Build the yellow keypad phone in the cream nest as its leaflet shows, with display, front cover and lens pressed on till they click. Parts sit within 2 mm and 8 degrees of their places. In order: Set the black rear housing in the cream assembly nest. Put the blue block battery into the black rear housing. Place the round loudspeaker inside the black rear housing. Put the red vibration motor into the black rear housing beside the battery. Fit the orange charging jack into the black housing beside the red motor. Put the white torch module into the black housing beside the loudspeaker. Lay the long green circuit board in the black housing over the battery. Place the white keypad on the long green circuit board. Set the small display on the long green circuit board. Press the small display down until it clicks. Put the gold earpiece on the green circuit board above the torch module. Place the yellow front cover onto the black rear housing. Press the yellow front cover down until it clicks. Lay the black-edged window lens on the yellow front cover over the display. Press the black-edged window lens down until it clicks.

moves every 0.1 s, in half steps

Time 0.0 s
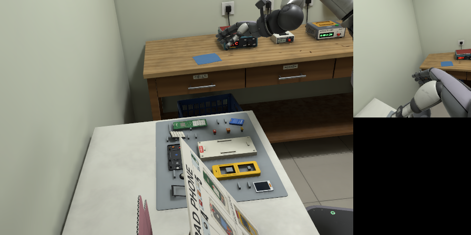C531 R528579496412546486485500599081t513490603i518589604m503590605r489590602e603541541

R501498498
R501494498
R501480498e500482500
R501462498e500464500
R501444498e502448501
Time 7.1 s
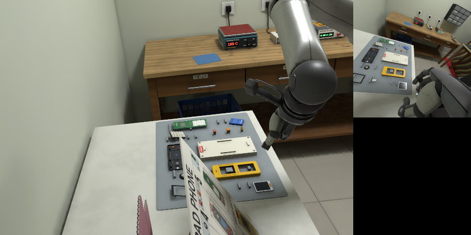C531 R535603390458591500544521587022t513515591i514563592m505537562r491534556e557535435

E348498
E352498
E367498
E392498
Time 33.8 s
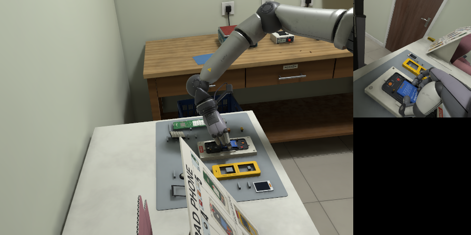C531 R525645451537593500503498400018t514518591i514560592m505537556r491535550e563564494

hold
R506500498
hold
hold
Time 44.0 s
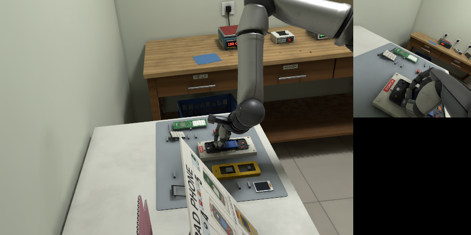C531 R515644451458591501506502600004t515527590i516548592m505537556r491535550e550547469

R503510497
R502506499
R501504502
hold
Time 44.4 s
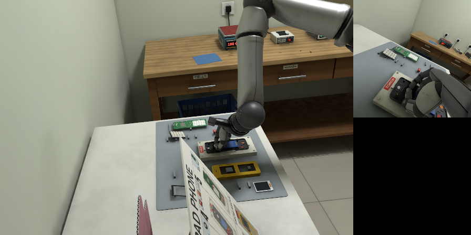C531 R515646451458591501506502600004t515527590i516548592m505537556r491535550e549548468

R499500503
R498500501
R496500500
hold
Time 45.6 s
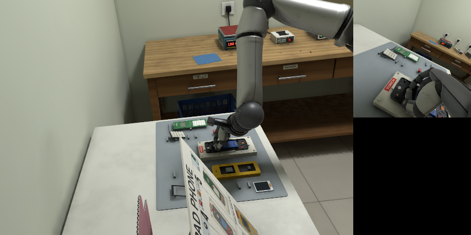C531 R514646452458591501506502600005t514526590i516548592m505537556r491535550e549548468

R514470499t500499500i499504500m500500501r500500501
R523460500t500501500m500499503r500499503e517478521
R522464500m500500504r500499504
Rm500500504r500499504
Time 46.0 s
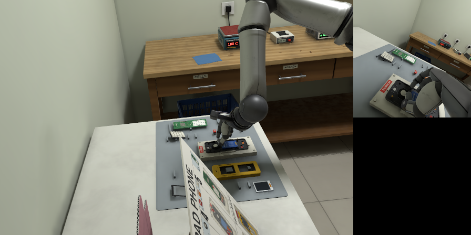C531 R517640452458591501506502600007t514526590i515552592m505537559r491534552e552545471

Rm500500503
Rm500500502
Rr500500501
Rm500500501
R502496499t500498500i500502500
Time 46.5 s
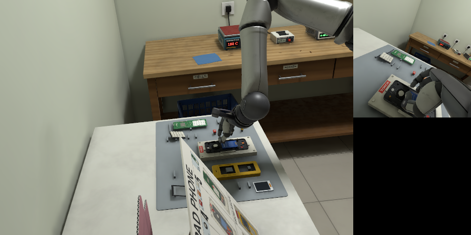C531 R518640452458591501506502600006t514526590i515553592m505537562r491534555e552544471

R501490502
R502488512502498499500
R506492528502496499500
R510496548501494497500
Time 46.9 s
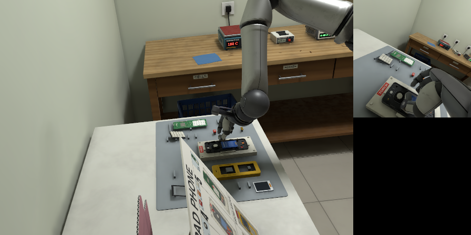C531 R518638453458591501505501600009t514524590i515554592m505536562r491534555e553543473

R513498566501492497500
R513498579502490495500
R515500582502490495500
R511504577502490495500
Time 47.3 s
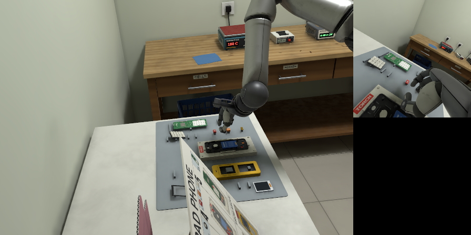C531 R520638463460592500501501600009t514524590i515555592m505537562r491534555e560542482

R506510566502492495500
R502514549503494497500
R497516531
R495514515502498499500
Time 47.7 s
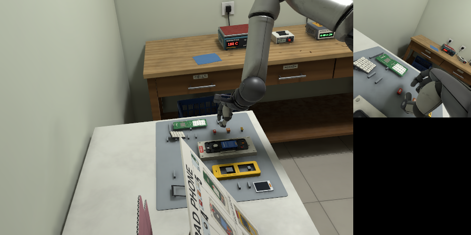C531 R521640474463593499496500600009t514524590i515555592m505537562r491534555e564542488

R496510506
hold
hold
hold
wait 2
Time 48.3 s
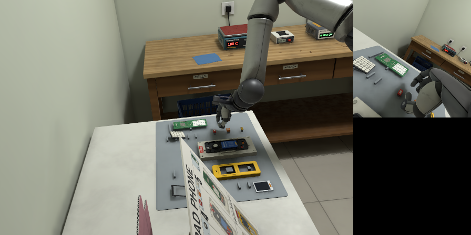C531 R520642475463593499496499600009t514524590i515555592m505537562r491534555e564543488

R490514497
R479530495498498501500
R477538496
R481534496
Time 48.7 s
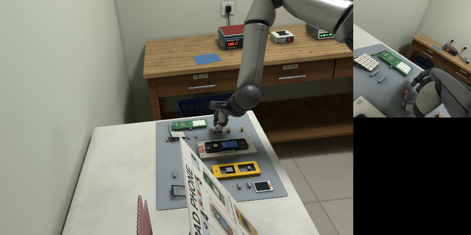C531 R517646475463593498495500600009t514524590i515555592m505537562r491534555e561545486

R491520499500500500500
hold
R501502497
hold
hold
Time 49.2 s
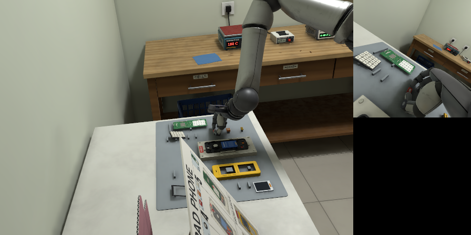C531 R516648475463593498495500600009t514524590i515555592m505537562r491534555e559547485

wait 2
Rt500504500i500496500
Rt500505500i500495500
Ri500495500
Ri501495500
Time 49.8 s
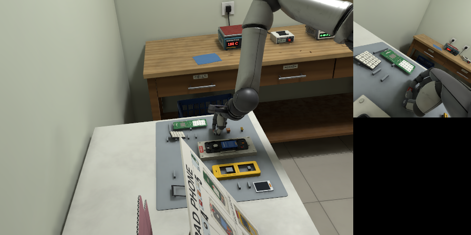C531 R516648475463593498495500600004t514528590i515551592m505536562r491534555e559547485

Rt500498500i500498499
Rt501500498i501496497m500500499r500500499
Rt501502498m500500497r500500497
R502492499
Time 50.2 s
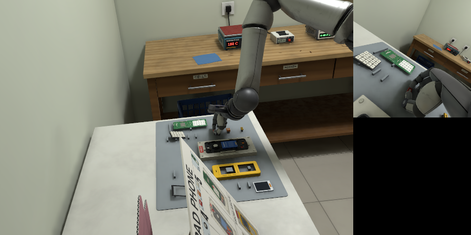C531 R516648475463593498495500600004t515526590i515549591m505537561r491534554e559547485

R502486499t500506498i500496499m500500497
R502478499m500500497r500500498e513490512
R502474499t500504499i500497500r500500498e515490511
Rt500502499i500498499m500500497r500500498
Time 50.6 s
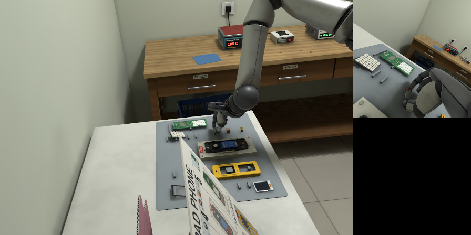C531 R516646475463593498495500600004t514527590i515549592m505537558r491534552e561546486

R502488499m500500499r500501498
R501494497r500501499
Rr500501500
hold
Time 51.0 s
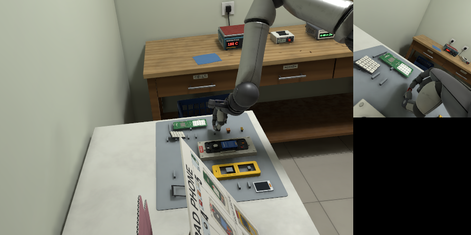C531 R516644475463593498495500600004t514527590i515549592m505537556r491535550e562545487

hold
hold
R504488494
R508478488
R520474473
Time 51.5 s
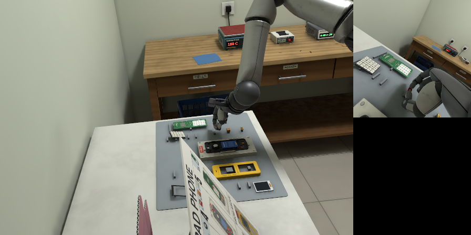C531 R517642474463593498495500600004t514527590i515549592m505537556r491535550e562544487

R530474456
R545482433500502500500
R556488416500504500500
R563496409
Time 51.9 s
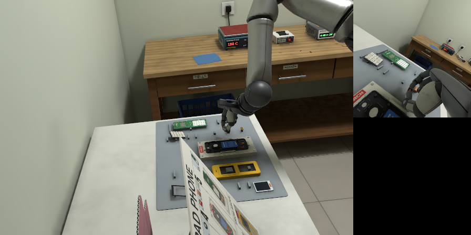C531 R524640464462593499496500600004t514527590i515549592m505537556r491535550e560542483

R563502409502504499500
R556510423
R545514438
R529518459
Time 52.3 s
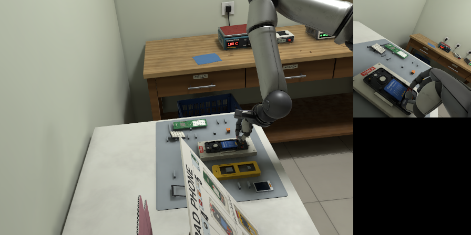C531 R532641451463593500498499600004t514527590i515549592m505537556r491535550e553544474

R518520474
hold
R505508492
hold
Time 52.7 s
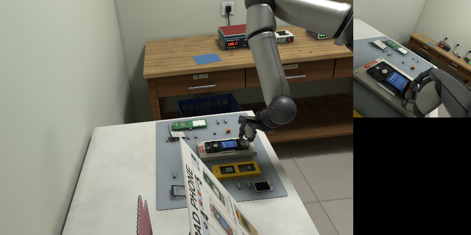C531 R534644449463593500498499600004t514527590i515549592m505537556r491535550e551546470

hold
hold
R502504499500502500500
R503508497
R503510497
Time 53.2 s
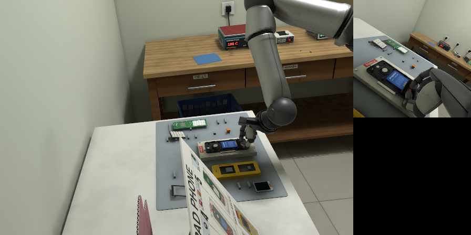C531 R534644449463593500498499600004t514527590i515549592m505537556r491535550e550547470

R501508497
R500506500
R501504502
R499502503
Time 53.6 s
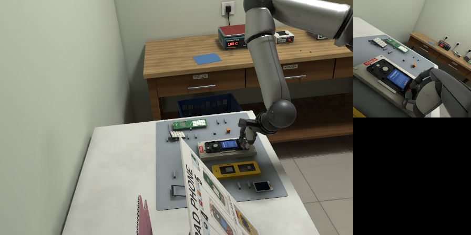C531 R534646449463593500499499600004t514527590i515549592m505537556r491535550e550548469

R499500503
R496500501
R496498500
hold
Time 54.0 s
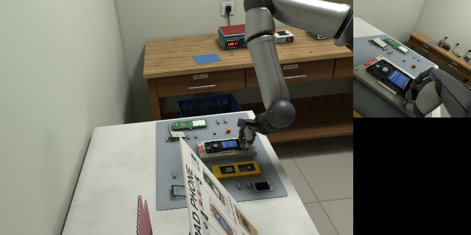C531 R533646449463593500499499600004t514527590i515549592m505537556r491535550e550548470

hold
R499500498
hold
hold
